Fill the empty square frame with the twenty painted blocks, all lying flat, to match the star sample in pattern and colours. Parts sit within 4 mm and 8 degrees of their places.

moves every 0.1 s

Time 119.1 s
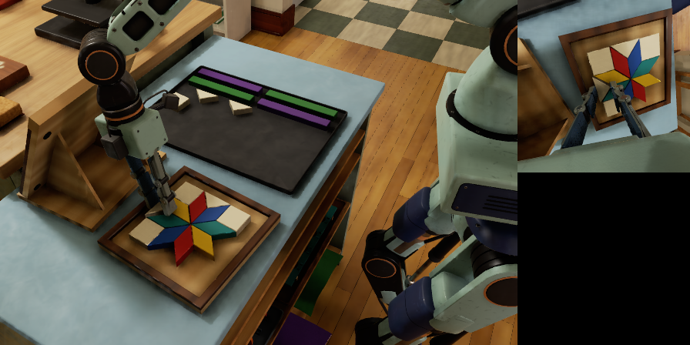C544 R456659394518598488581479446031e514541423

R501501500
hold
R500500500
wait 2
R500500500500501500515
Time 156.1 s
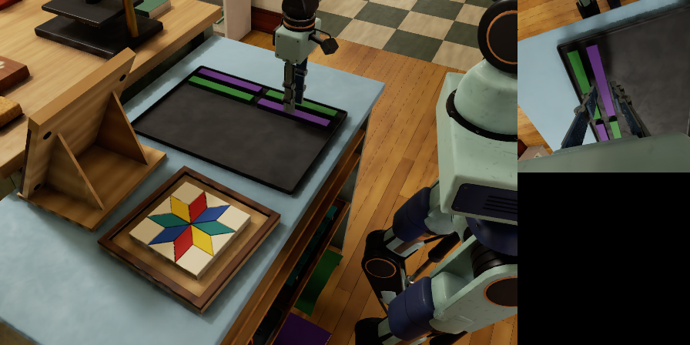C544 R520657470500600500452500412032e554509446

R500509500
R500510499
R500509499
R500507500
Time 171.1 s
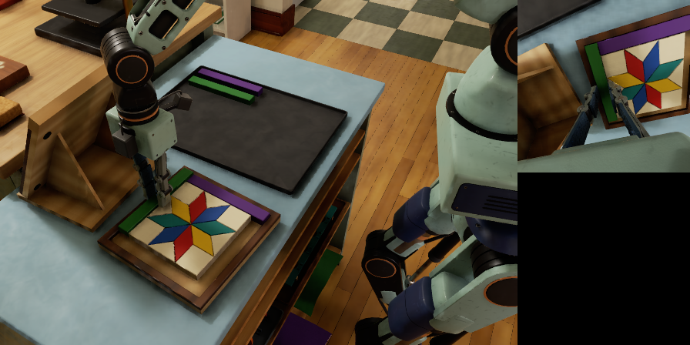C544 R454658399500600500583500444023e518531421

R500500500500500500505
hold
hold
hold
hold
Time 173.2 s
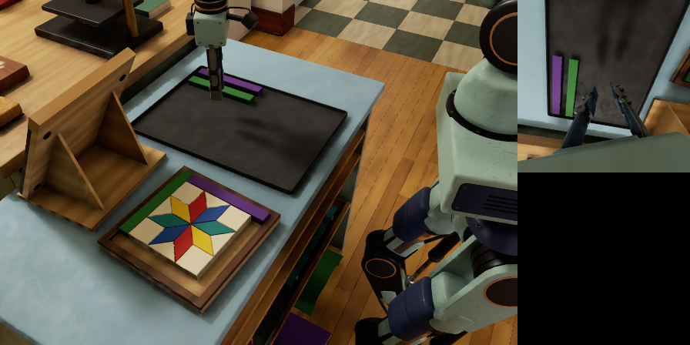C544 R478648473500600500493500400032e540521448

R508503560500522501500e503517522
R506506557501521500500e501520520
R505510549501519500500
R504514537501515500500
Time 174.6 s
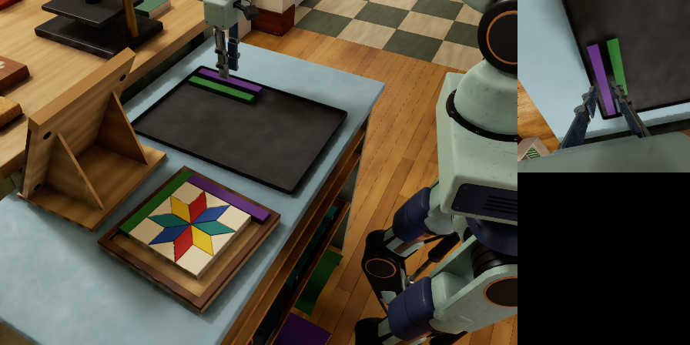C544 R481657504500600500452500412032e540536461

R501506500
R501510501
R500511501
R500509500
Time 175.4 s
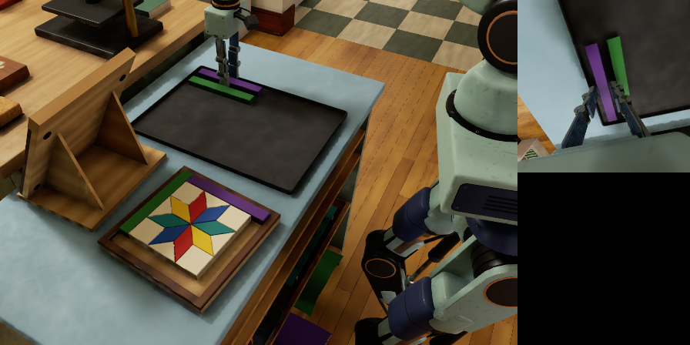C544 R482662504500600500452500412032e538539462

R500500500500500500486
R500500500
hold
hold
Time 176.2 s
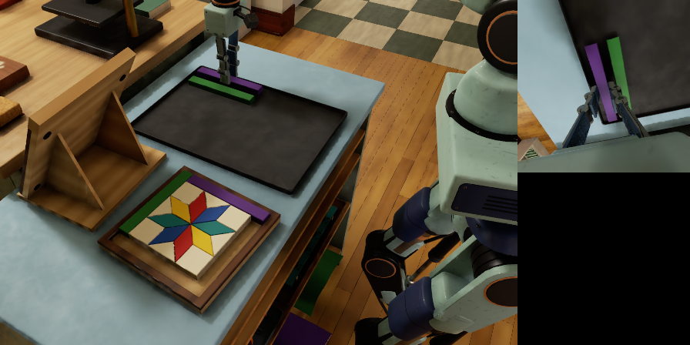C544 R481660504500600500452500412023e539538461

R500477489
R499473478
R497476461500501499500
R495482447
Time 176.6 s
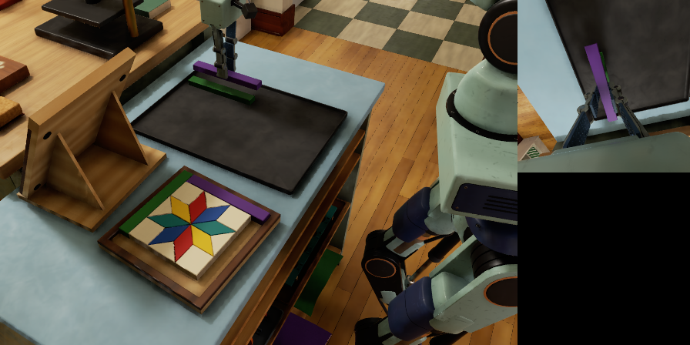C544 R481651494500600500452500413023e540527455

R495489439500501499500
R496494437499501500500
R495498437499502500500
R494500437
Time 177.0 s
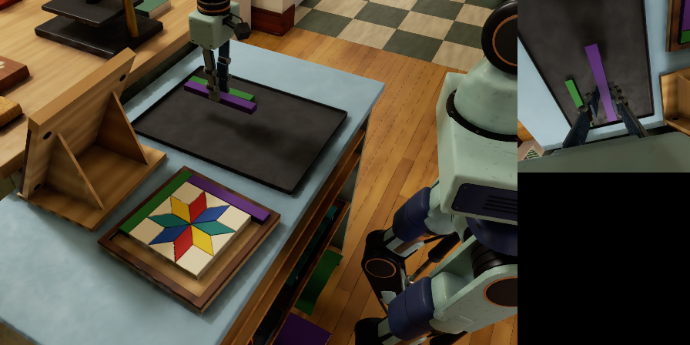C544 R478647463500600500449500414023e538517441

R493500436
R492500437499501500500
R491500438
R489500438500501500500
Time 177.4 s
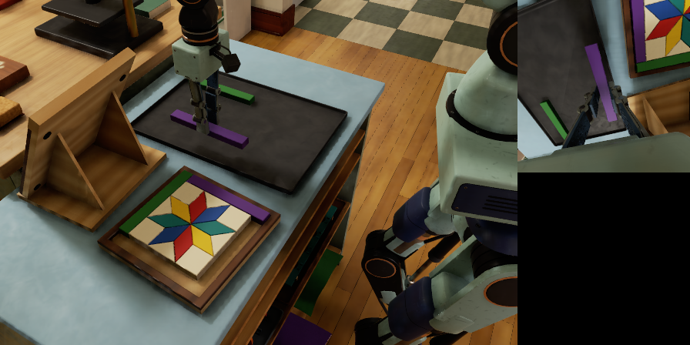C544 R474647436500600500448500414023e534513426

R488500437500501499500
R487500437499501500500e490502472
R486500439499501500500e490504474
R484500438499501500500
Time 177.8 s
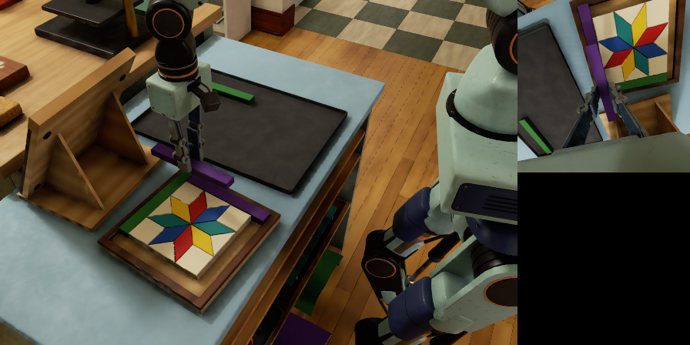C544 R468647408501600500447501415023e530513413

R483500439499501500500
R482500440
R482502441500501501500
R483504442
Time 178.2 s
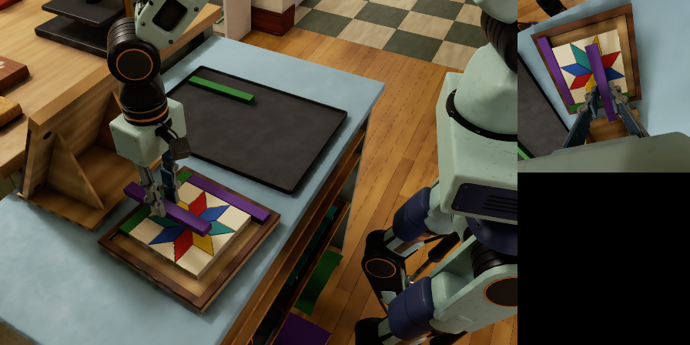C544 R460648381501600500445501416023e524518398

R486507449499501500500
R488509461
R492511476
R497510489
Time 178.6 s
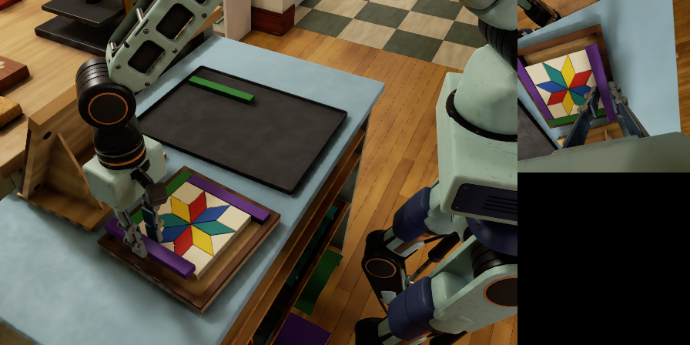C544 R456653367501600500445501417023e520525389

R499506497
R499503499
hold
hold
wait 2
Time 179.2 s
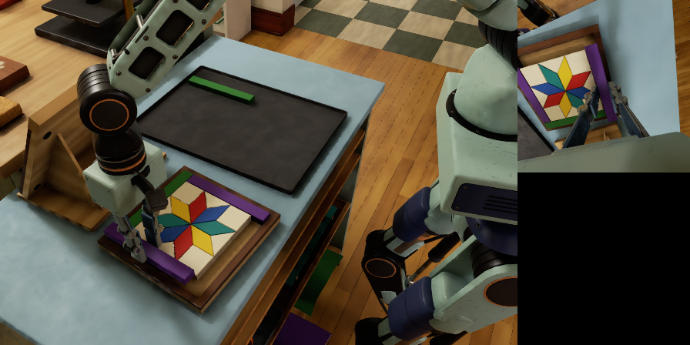C544 R455654366501600499445500417023e519527388

hold
R501501501
R501503502
R500505502501501501500
R500505501
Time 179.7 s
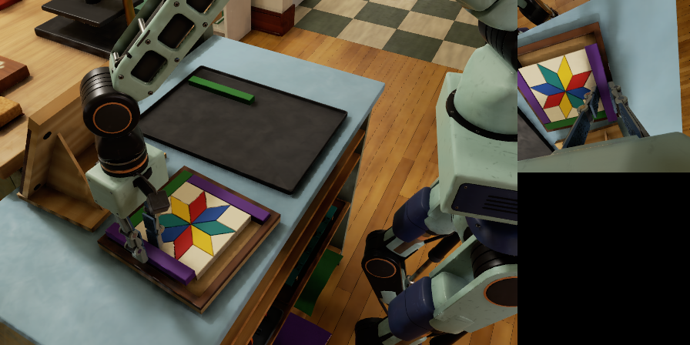C544 R456655367500600500444500417023e519527388

R500505500500500500500
R500504501
R500503501
R501502501
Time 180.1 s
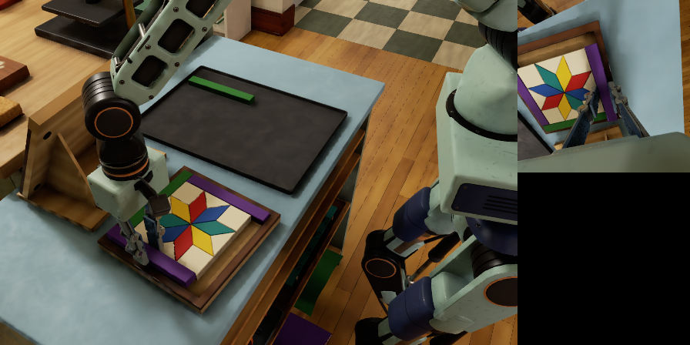C544 R456657367500600500444500417023e518528388

R502502502
hold
R500501501
R500503500
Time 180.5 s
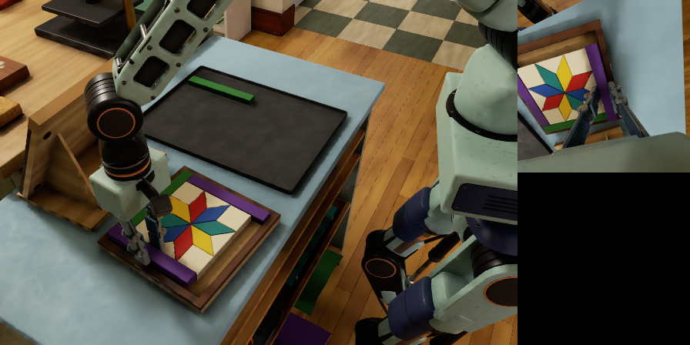C544 R456658367500600500444500417023e518528388

R500503500
hold
R500500500
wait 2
R500500500500500500515
R500500500500500500505
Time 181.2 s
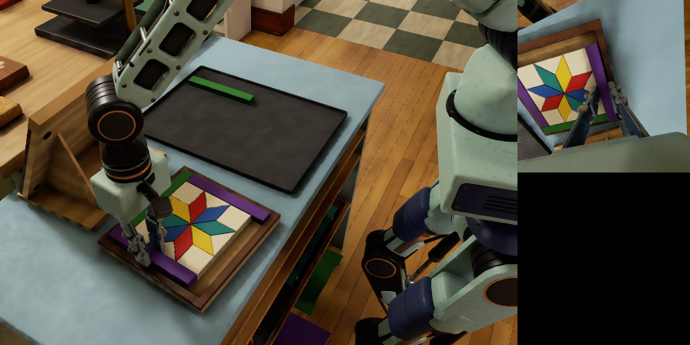C544 R456658367500600500444500417023e518528388

hold
hold
hold
hold
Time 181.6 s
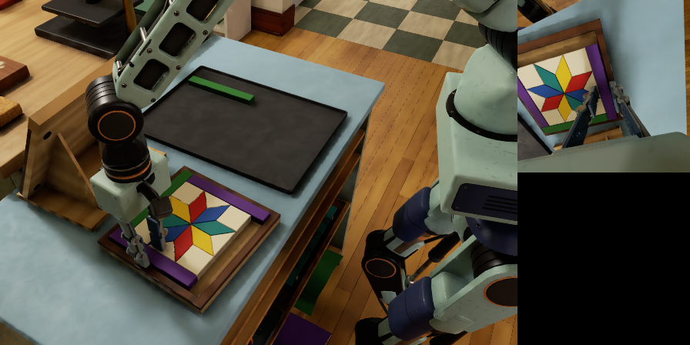C544 R456658367500600500444500417028e518529388

R500493501
R501486503
R503482515
R505482530500499500507
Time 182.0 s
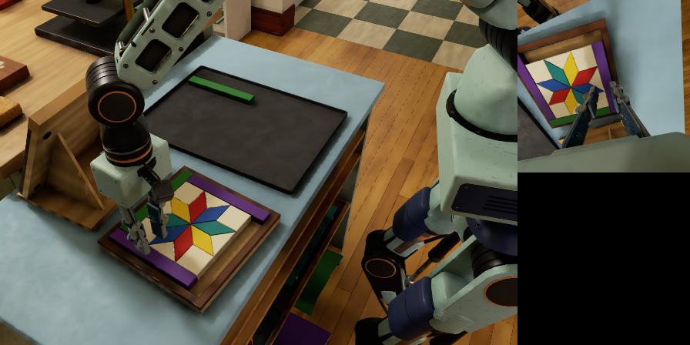C544 R457652372500600500445500417028e520525390

R506485546
R508490556500499500500
R510496560e508489536
R510498563500499499500
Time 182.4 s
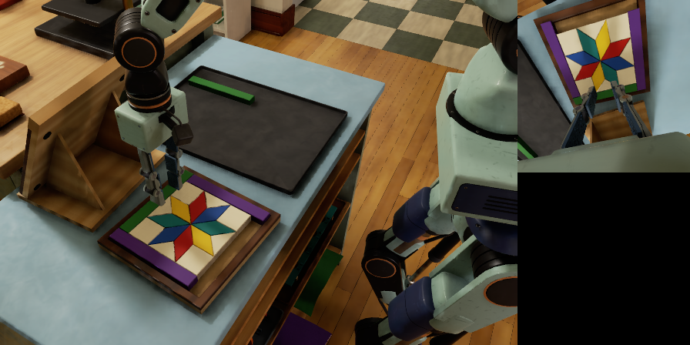C544 R461649397500600500446500416035e524518403

R509499563500499499500
R509500562501499500500
R510500562501499500500
R510500562500499500500
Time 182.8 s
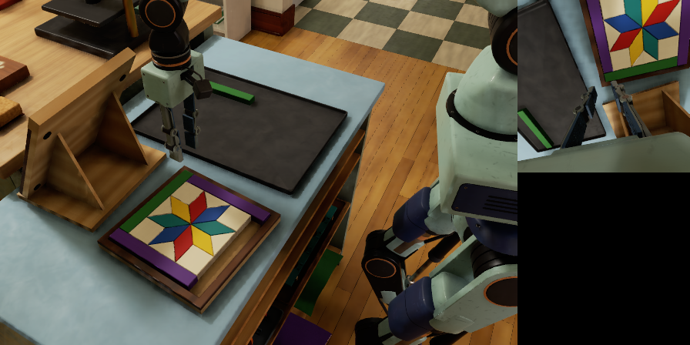C544 R465648424500600500447500415035e528516418

R509500563500499500500
R509500563501499500500
R510500561501498500500
R510500562
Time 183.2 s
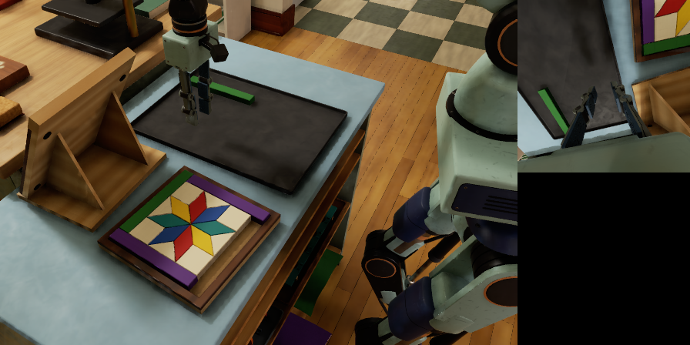C544 R469648448500600500449500414035e532518432

R510500564
R509501562500499500500
R509504562
R509507560501499500500
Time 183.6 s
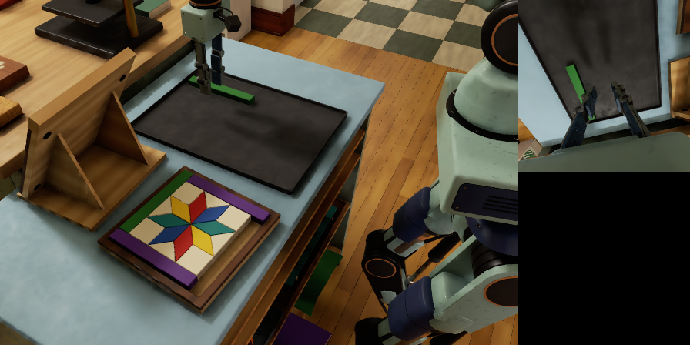C544 R474649476500600499450499413035e536524446

R508510551501499500500e505520527
R506512540501499500500e504520523
R504514524
R501513510
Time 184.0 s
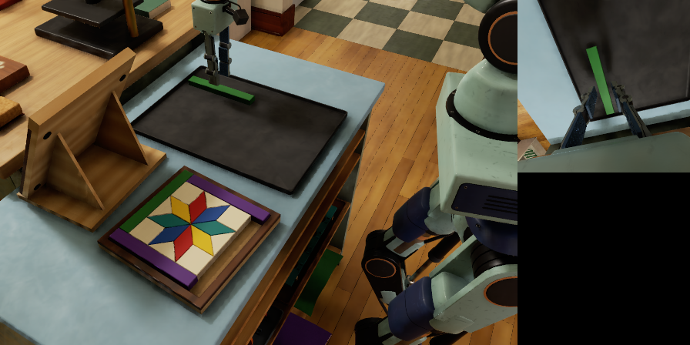C544 R477655494500600499452499413035e537532456

R500508503
hold
hold
hold
hold
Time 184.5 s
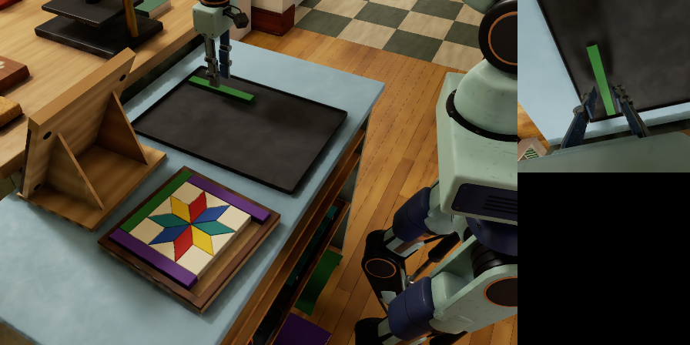C544 R476656495500600500451500413035e537534456

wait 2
R500503500
R500507500
R500510500
R500511501500499500500
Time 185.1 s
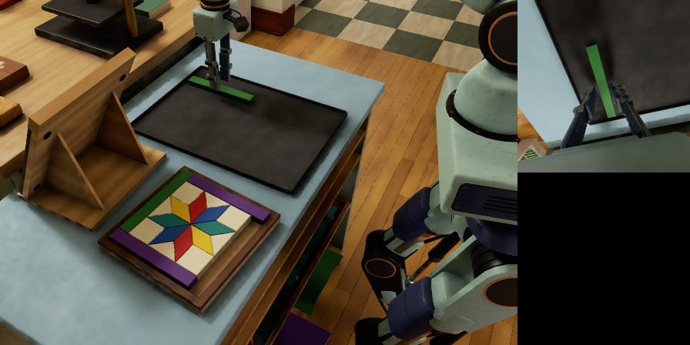C544 R477659495500600500451500413035e536535457

R500510501
R500507500
R500503500
hold
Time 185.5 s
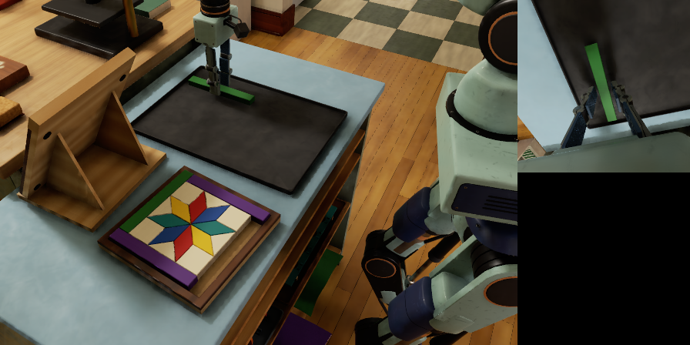C544 R477662495500600500452500412035e535537457

R500501500500500500483
hold
hold
hold
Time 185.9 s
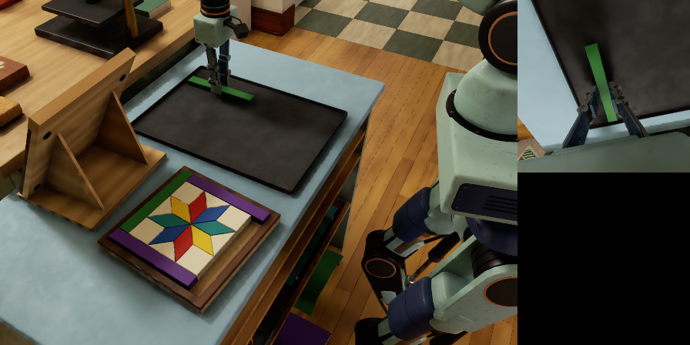C544 R477662495500600500452500412023e535537457

hold
hold
R500493500
R500485498
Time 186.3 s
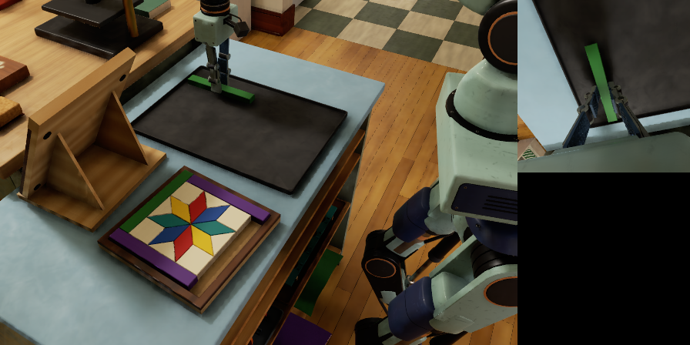C544 R477660495500600500452500412023e535537457

R501476489500495500500
R503473477500489500500
R504476461500485499500
R505483447500482499500
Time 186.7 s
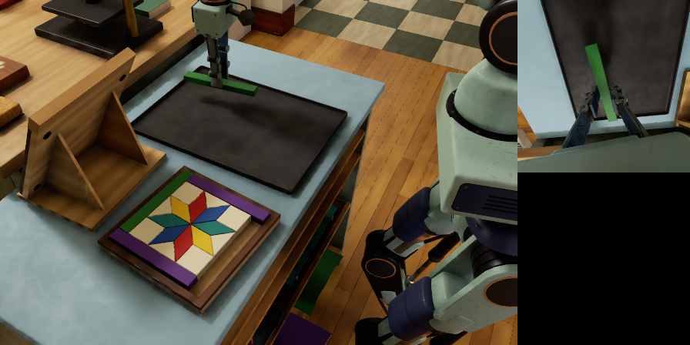C544 R478650482500600500469500405023e539526452

R506490439500480499500
R507495438499480499500
R506498438499479499500
R506499437499479499500
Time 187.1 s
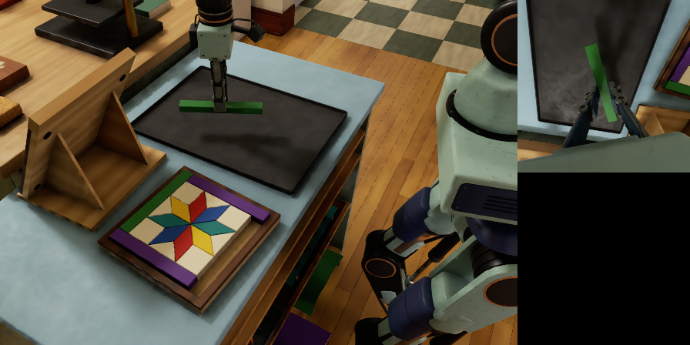C544 R480648458500600501496501400023e540515440

R506500436499480499500
R506500436499480500500
R506500436500479500500
R506500438500480499500
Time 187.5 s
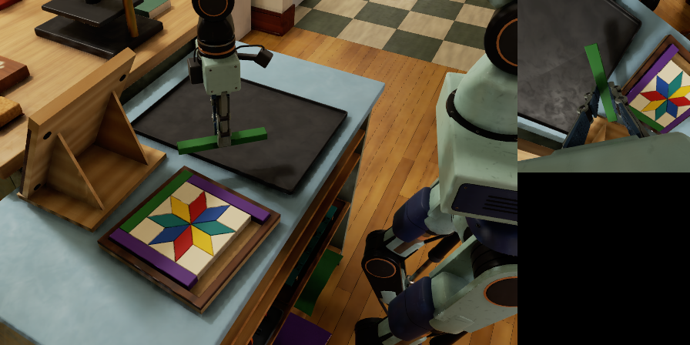C544 R483648426500600501531501405023e539509429

R506501437499480499500e496496479
R506500438499480500500e496497480
R506500438499480500500e494498477
R506501436499480500500e492500475
